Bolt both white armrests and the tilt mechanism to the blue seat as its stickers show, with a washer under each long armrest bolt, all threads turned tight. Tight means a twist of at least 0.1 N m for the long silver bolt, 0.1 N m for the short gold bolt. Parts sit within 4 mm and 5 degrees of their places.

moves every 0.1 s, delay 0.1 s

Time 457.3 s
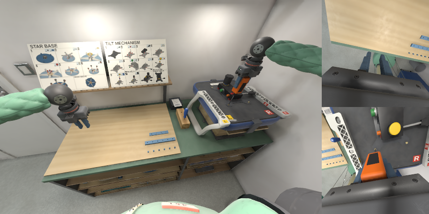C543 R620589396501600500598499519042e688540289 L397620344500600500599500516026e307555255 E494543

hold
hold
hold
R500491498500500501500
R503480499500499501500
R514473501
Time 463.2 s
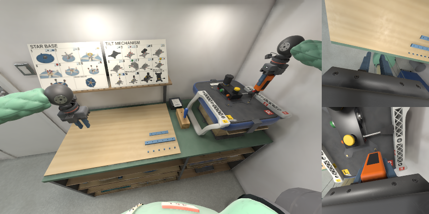C543 R660589403501600500599499517042e691544281 L397620344500600500599500516026e307555256 E494543

hold
hold
hold
hold
hold
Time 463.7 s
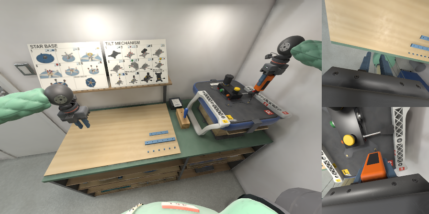C543 R660589403500600500598500517042e691544280 L397620344500600500599500516026e307555256 E494543

hold
hold
hold
hold
hold
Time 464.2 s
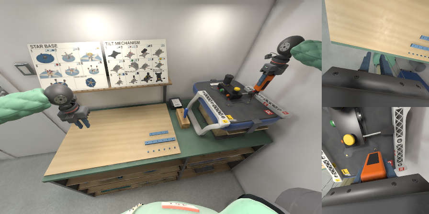C543 R660589403501600500598499519042e691544281 L397620344500600500599500516026e307555256 E494543

hold
hold
hold
hold
hold
hold
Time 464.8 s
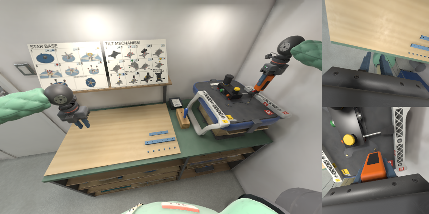C543 R660589403501600500598499518042e691544280 L397620344500600500599500516026e307555256 E494543

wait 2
R499489499500500501500
R500474503500498501500
R500457516
R499457529500500499500e486475536
R497469545500501499500e479472550
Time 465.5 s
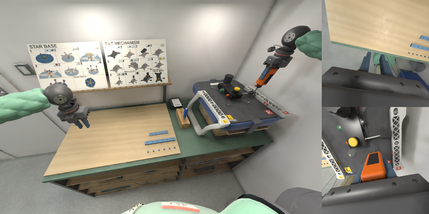C543 R660576410499600500598501519042e688539287 L396619343500600500599500516026e306555255 E494543

R495484557e473475558
R493501561500501499500e469482560
R492510560e466487560
R488515558501501500500e463492560
R484517554501501500500e460496559
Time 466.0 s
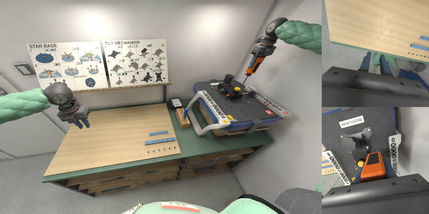C543 R657577441500600499598501517042e673530315 L397619343500600500599500516026e307555254 E494543

R481516547e460500555
R482513536e465503545
R489507520
hold
hold
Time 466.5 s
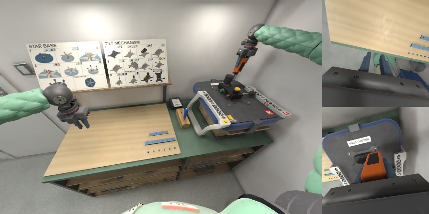C543 R650584458500600499599500517042e662530330 L397620342500600500599500516026e307555253 E494543

hold
hold
hold
R499499500
hold
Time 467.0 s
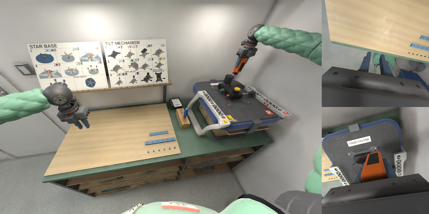C543 R650584458500600499599500517042e662530331 L397620343500600500599500516026e307555254 E494543

R500497499
hold
R499497498
hold
hold
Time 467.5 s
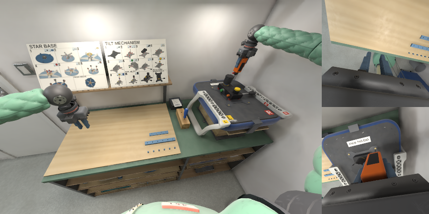C543 R651584458500600499599500517042e662530331 L397620343500600500599500516026e307555254 E494543

hold
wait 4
R499495497
hold
hold
hold
